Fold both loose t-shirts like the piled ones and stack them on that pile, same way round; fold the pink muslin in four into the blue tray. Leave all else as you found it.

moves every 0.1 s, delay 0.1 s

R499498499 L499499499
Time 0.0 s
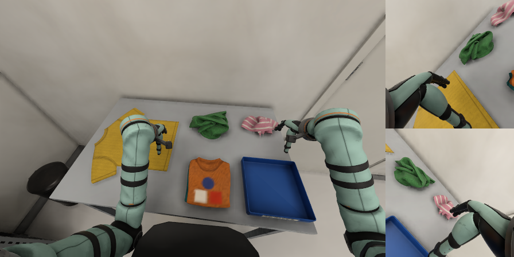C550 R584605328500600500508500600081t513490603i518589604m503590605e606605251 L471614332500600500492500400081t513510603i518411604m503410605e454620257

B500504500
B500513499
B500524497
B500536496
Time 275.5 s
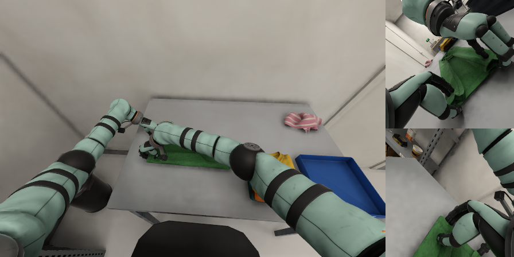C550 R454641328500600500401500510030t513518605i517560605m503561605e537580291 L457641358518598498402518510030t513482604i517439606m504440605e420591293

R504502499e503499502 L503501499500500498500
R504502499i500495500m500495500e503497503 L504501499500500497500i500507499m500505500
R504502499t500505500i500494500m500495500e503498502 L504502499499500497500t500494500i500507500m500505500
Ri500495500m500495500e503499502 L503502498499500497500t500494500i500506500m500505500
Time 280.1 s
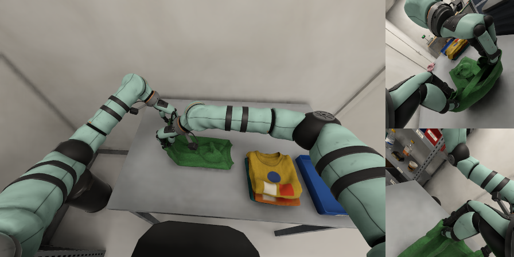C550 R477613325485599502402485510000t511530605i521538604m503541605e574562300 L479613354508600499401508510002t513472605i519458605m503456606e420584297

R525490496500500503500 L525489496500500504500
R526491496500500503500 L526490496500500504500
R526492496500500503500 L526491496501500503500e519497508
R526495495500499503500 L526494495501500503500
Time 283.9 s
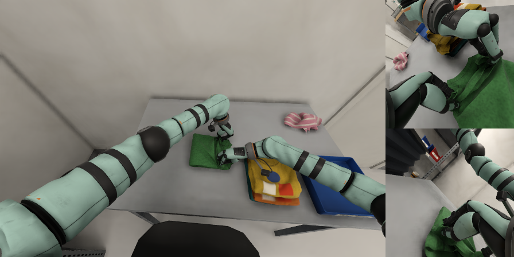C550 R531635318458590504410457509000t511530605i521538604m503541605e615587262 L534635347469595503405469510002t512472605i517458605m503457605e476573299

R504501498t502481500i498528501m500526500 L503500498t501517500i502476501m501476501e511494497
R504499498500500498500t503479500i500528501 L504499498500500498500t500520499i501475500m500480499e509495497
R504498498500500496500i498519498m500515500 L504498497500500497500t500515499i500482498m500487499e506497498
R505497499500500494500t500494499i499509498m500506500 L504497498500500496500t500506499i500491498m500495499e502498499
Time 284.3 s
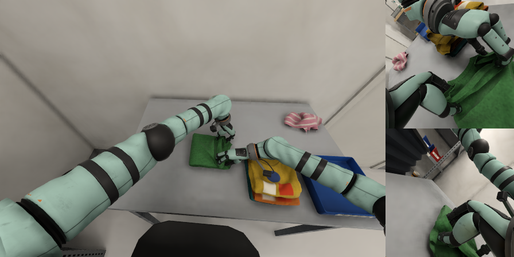C550 R533636318459591504410458509033t513516605i519560607m503562605e616586262 L536636347470595503405470510034t513484605i518440607m504436606e479570299

R505497499499500493500i499503499 L504497498500500495500i500497499m500498500e500499500
R506497498499500494500 L505497497499500494500
R506496498499500494500 L506496497499500494500
R505495497499500494500 L506495497500500495500
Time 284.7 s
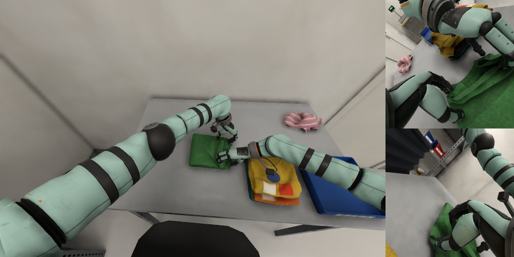C550 R536636317467594504406467510046t513510604i518569605m503568605e618582263 L539636347477597502403477510046t513490604i518432605m503431605e480570299

R504494498500500494500 L505494497500500496500
R502493498500500495500 L502493497500500496500
R500490498500500496500 L501490498500500497500e491498506
R499488498499500496500 L500488498500500498500e493494506
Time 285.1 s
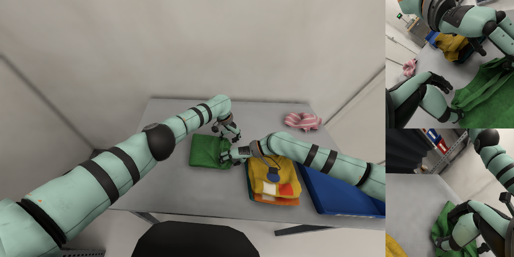C550 R538634317475597503404475510046t513510604i518569605m503568605e619577265 L542634347483599502402483510046t513490604i518432605m503431605e478571299

R499488499499500497500 L499487498500500498500e493495505
R499492499 L499491498e496498502
Le501499500
R499498499
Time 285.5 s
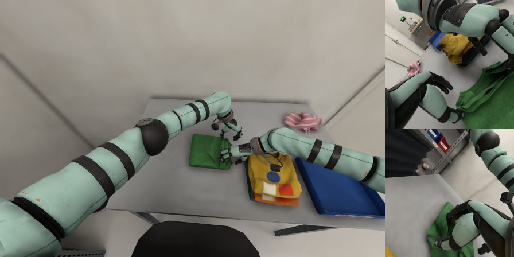C550 R539630316479598502403479510046t513510604i518569605m503568605e621572266 L543630347486599502402485511046t513490604i518432605m503431605e475569302

L498498498
hold
hold
R499495500
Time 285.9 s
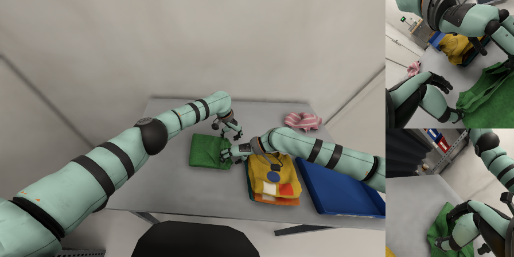C550 R539630316479598502403479510046t513510604i518569605m503568605e620572266 L543630347486599502402485511046t513490604i518432605m503431605e474569302

R499490501
R499488501
R498488501
R494489500
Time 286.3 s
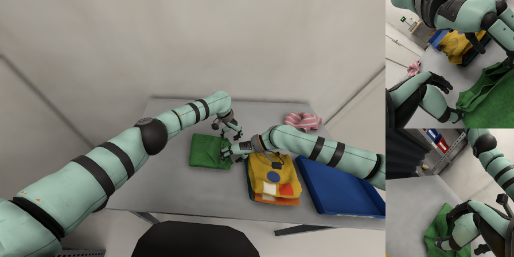C550 R539627317479598502403479510046t513510604i518569605m503568605e621571267 L543630347486599502402485511046t513490604i518432605m503431605e474569302

R490492499
R487496499
R486500499
R488504498
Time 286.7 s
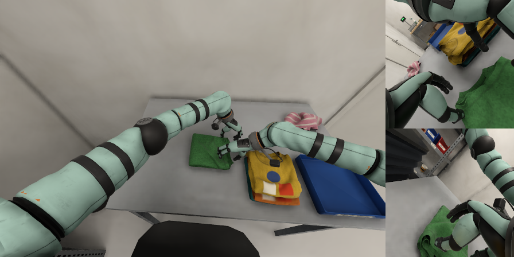C550 R535624317479598502403479510046t513510604i518569605m503568605e620570269 L543630347486599502402485511046t513490604i518432605m503431605e474569302

R492507498
R495507498e496503503
R497506498
R498503499
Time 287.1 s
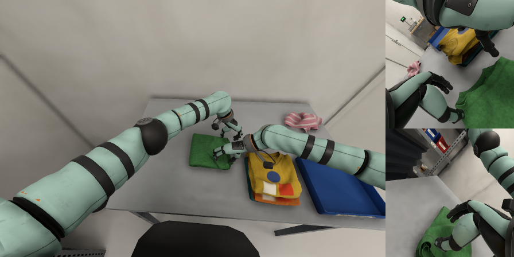C550 R532627317479598502403479510046t513510604i518569605m503568605e618572271 L543630347486599502402485511046t513490604i518432605m503431605e475569302

hold
hold
R501498499 Lt500502500i500498500m500498500
R503499499 Lt500503500i500497500m500497500
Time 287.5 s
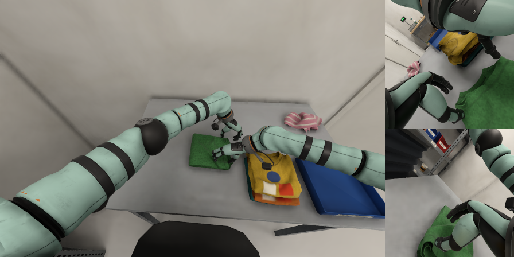C550 R532628317479598502403479510046t513510604i518569605m503568605e617572271 L543630347486599502402486511046t513490604i518431605m503431605e475569302

R506499500 L499497498
R508500500
R509500500 L499497498500500501500
R509500500
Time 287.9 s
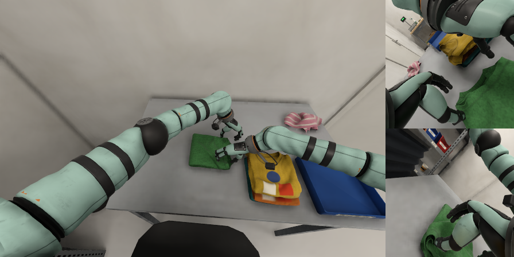C550 R535629317479598502403479510046t513510604i518569605m503568605e619572269 L543630347485599502402485511052t512493604i518429605m503429605e475569302

R507500499 L499497497
R503499499
hold
R500499500
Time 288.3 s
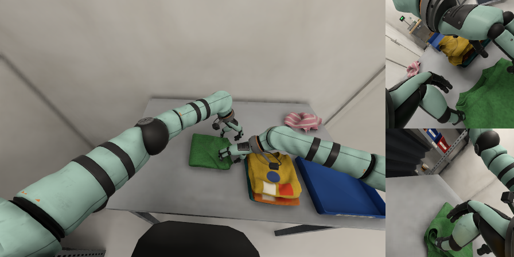C550 R537629317479598502403479510046t513510604i518569605m503568605e620572268 L543630346485599502402484511052t512493604i518429605m503429605e475568302

hold
hold
L498499498
R498505498e498517497 L499505498e503510499
R498513498e498534494 L499513498e502526499
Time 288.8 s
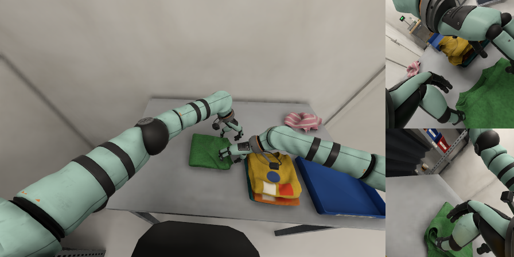C550 R538629318479598502403479510046t513510604i518569605m503568605e620572268 L543630346485599501402485511052t512493604i518429605m503429605e475568302

R499518499e498539495 L499519498499500500500e500537500
R500516501e500534498 L498516500e498538501
R499509500e499524499 L498508500e499529499
Re499512498 L498499499502500501500e502513497
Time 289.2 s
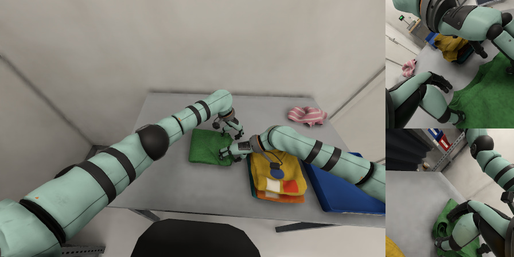C552 R537629314479598502403479510046t513510604i518569605m503568605e619579262 L543630343485599500402485511052t512493604i518429605m503429605e474575298

hold
L499497496500500500500
R499499499
hold
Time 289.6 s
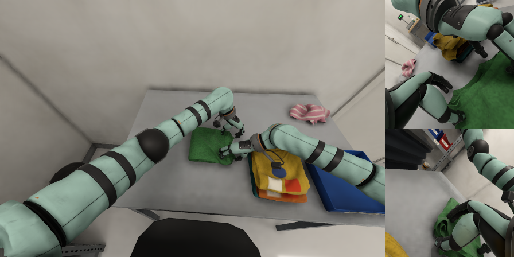C552 R537628313479598502403479510046t513510604i518569605m503568605e619580260 L543628342484599501402484511052t512493604i518429605m503429605e474577296

R499500500
R499501499 L499501499
R499503499 L498503499
R499504499 L498503499
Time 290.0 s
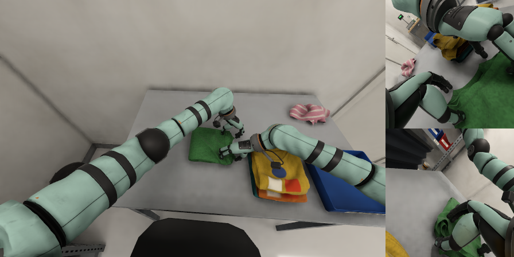C552 R537628313479598502403479510046t513510604i518569605m503568605e619580260 L543629342484599501402484511052t512493604i518429605m503429605e475577296

R500504499500500499500 L499503499e499496501
R500504499 L499503499501500499500e499496503
R499503499 L498502500
R499502499t499500501 L498501499
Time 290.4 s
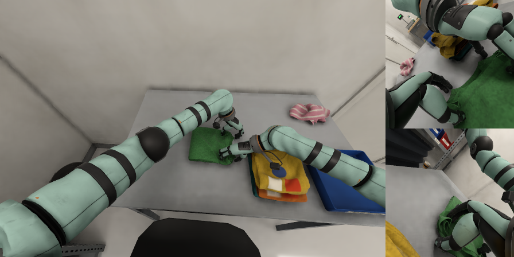C552 R538631313479598502403479510046t513510604i518569605m503568605e618581260 L543631342484599502402484511052t512493604i518429605m503429605e474576297

L498501498
hold
Lt500500501
hold
Li500499501
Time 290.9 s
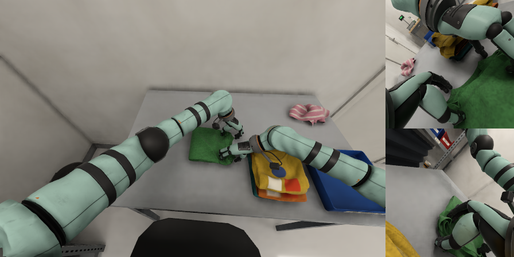C552 R538631314480598502403480510045t513511605i518569605m503568605e618581261 L543631343485599502402485510052t512493604i517429605m503429605e474576297

R498502499t500504500i500495500m500496500 L498501499500500501500t500496500i500505500m500504500
R497502499500499502500m500495500 L497501499500500502500m500505500
R496502500500499503500i500495500m500495500 L496501499500500503500m500505500
R495503500501500503500t500505500i500495500m500495500 L495501499500500503500t500496500i500505500m500505500e499495503
R495503499i500495500m500495500 L494501499500500503500i500505500m500505500e499495503
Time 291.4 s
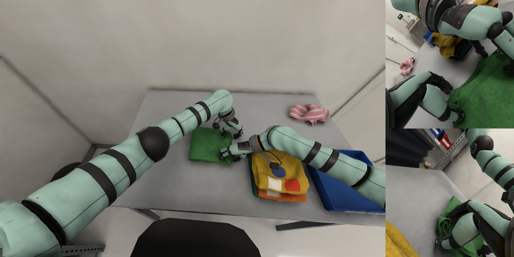C552 R537631314479598502403479510040t513512605i517564605m503564605e618582261 L542631343483599502402483510046t513491605i517432605m503433605e475576297

R495503499500500502500t500505500i500495500m500495500 L494501500500500503500t500496499m500505500e501496501
R495503500500500503500t500505500i500495500m500495500 L495501500501500503500t500496499i500505500m500505500e501496501
R496503500t500505500i500495500m500495500 L495501500501500503500t500496500m500505500e501496501
R496503499500500502500t500505500i500495500m500495500 L495501500500500503500t500496500i500504500m500505500e502495500
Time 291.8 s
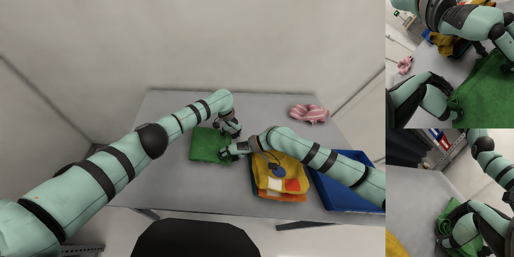C552 R536631314476597503403476510031t513515605i517559605m503559605e617583261 L541631343480598502403480510036t512486604i517436605m503439605e474574299

R496503499500500502500t500505500i500495500m500495500 L495501499500500503500t500496500i500504500m500505500e502496501
R496503500500500502500t500505500i500495500m500494500 L495501499500500503500t500496500m500505500e502496501
R496503500500500502500t500504500i500495500m500494500 L495501500500500503500t500496500i500503500m500505500e503495500
R496502499500500502500t500504500i500494500m500494500 L495501500501500503500t500496500i500503501m500505500e504495500
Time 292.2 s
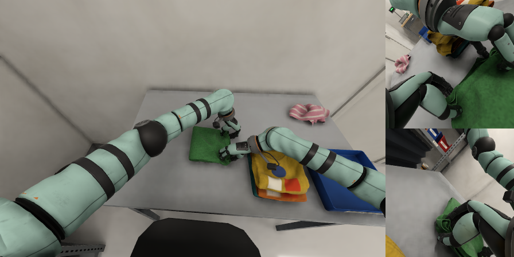C552 R535631314475597503404474510021t513520604i517553606m503553606e617584261 L540631343476597502403476510027t512482604i517440605m504445605e474572299

R496502499501500502500t500505500i500494499m500494499 L495501499501500503500t500496500m500505500e503496500
R496502499501500502500t500505500i500493499m500493499 L495500499500500504500t500496500i500503501m500505500e504496500
R496502499t500506500i500494500m500493499 L495501499500500504500t500496500i500504500m500505500e505496500
R497502500500500501500t500506500i500495500m500494500 L495501500500500503500t500495500i500505500m500505500e504497499
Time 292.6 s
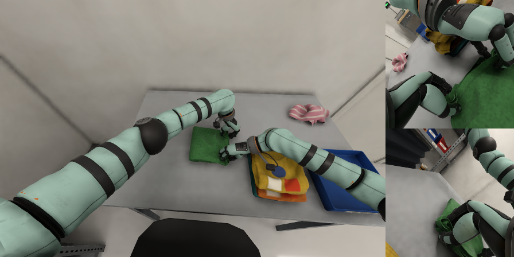C552 R534631314472596503405472510013t512522605i518547605m503547606e617585260 L538631343472596503405472510018t513478604i517444605m504451605e474570300

Rt500501500i500494499m501493499 L496500500t500495500i500505500m500506500e503498499
Ri500493498m501498499 Lt500495500i500504500m500506499e502499499
Rt501509498i500495498m501496498 Lt500494500i500505500m500507499
Rt501516496i499492497m500494497 Lt500497499i500505500m500507499
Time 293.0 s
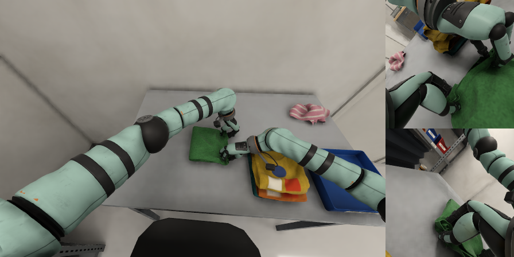C552 R533630314471596504405471510009t512522605i518543606m503544607e617585260 L538631343470595503405469510011t513476605i517450605m503455606e475569300

Rt502522493i499490495m500492496 Li500506500m500504499
Lt500497499i500506499m500502498
Rt503518494 Li500507498
Ri497491496 Li500506499
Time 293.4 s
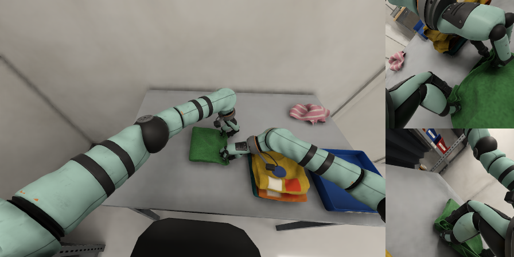C552 R533631314471596504405471510003t512526604i520540605m503543606e616585260 L538631343469595503405469510009t513477605i517455606m503458606e475569300

hold
Li500505498
Rt503518494 Lt500490498i500504499m501503499
Lt501484496i499507497m501505498
Lt502478493i498511495m501507497
hold
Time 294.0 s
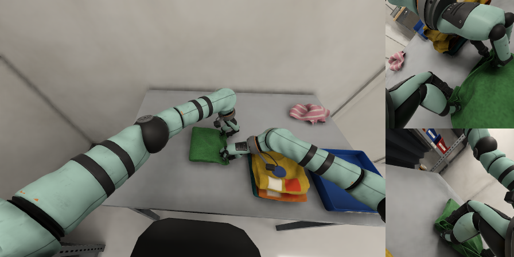C552 R533631314471596504405471510003t511526604i518541605m503543606e616585260 L538631343469595503405469510007t513477605i518457606m503458606e475569300

Li500511495
hold
hold
hold
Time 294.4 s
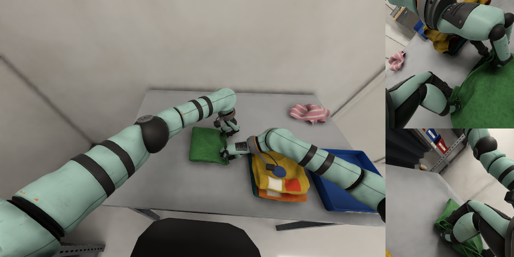C552 R533631314471596504405471510003t511526604i518541605m503543606e617585260 L538631343469595503405469510005t513476605i519459605m504459606e475569300

Lt501479493
Li496509496
hold
hold
Li498511495
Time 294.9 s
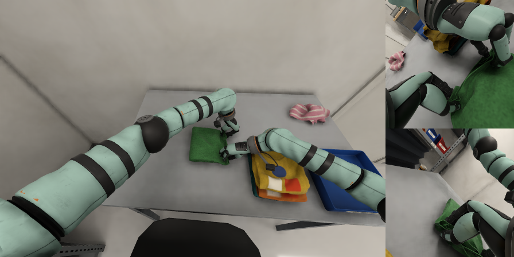C552 R533631314471596504405471510003t511526604i518541605m503543606e617585260 L538631343469595503405469510005t513476605i518458605m504459606e475569300

R499498499e496501498 L499496499e503500496
R499491499e494497496 L499487499501500500500e507495490
R499483499e493490494 L499480499e512486485
R498479498i498490496e493486495 L498478497e516479484
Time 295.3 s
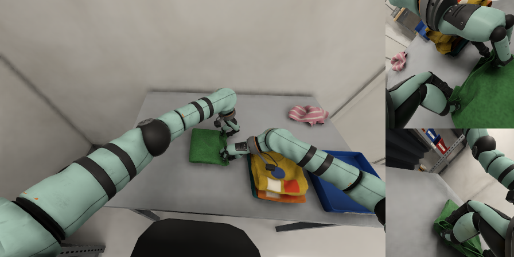C552 R534631315471596503405471510003t511527604i518541605m503543605e616588259 L538631344469595504405469510004t513475605i518459605m504459606e476571299

R499483498e492487495 L497483496e521471483
R499491499t503518494m501493497e493494496 L498491497e521474487
R499498499t503519494i498490495m501492497e496501498 L499499496500500500500e512487494
Ri499490495 Le504498499
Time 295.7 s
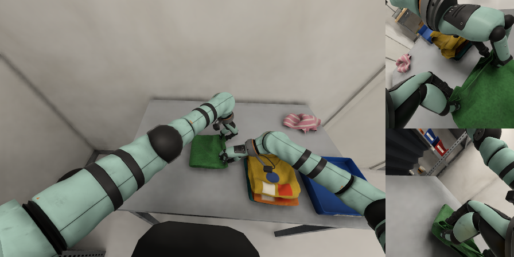C550 R534634319471596503405471510003t511526604i517540605m503542606e613591262 L538633348470595503405469510004t513475605i518459605m504459606e484569297

Ri500489495
L498497499
hold
hold
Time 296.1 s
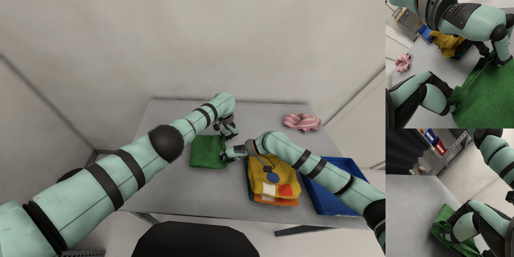C550 R534633318471596503405471510003t511526605i516541605m503542606e613591260 L538634348469595503405469510004t513475605i518459605m504459606e485568296

R497495499 L496494498500500499500
R494491499500500498500 L493490499500500498500
R490485500499500497500 L488484500500500497500
R487480500499500496500 L485479500499500495500e472518508
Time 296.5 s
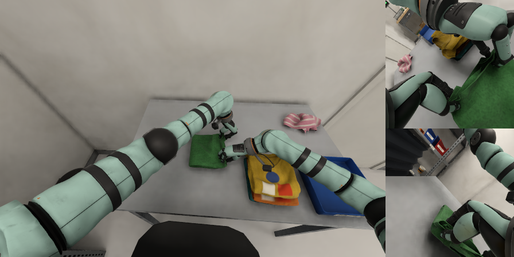C550 R532631319473596503404473510003t511526605i516541605m503542606e613590262 L537631348471596504405471510004t513475605i518459605m504459606e480572297

R485476500500501495500 L483476499499500494500e470511510
R484474500500501495500 L482474499499501495500e472506509
R483473499499501495500 L483472499499501495500
R482474499499501495500 L484473499498501494500
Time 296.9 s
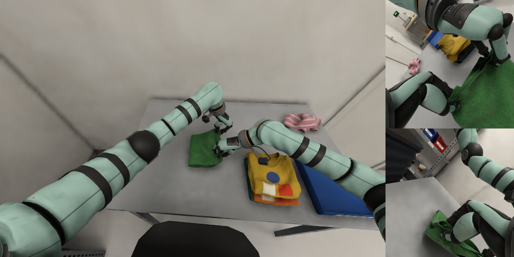C550 R526621319480598503403480511003t511526605i516541605m503542606e613584269 L530620348479598503403479511004t513475605i518459605m504459606e467579300

R482473500499501496500 L484473499498502494500
R482473498499502496500 L483474499499502495500e480496507
R481473497499503495500 L484473498499502495500e475490510
R481474496499503495500 L484473496498503494500e475487510
